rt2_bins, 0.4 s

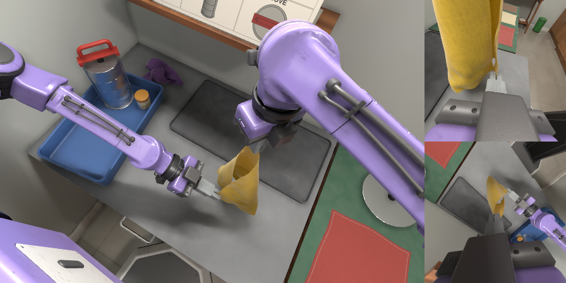R 444 -50 386, 0 0 -100, -85 52 0, 1. L 383 -14 144, 15 -86 -48, -98 -18 0, 2. Base. Camera 219 -79 798, 40 22 -89, 55 -84 4

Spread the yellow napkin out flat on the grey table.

0 131 124 128 128 128 76 255 130 143 134 143 131 127 255 128 128 128
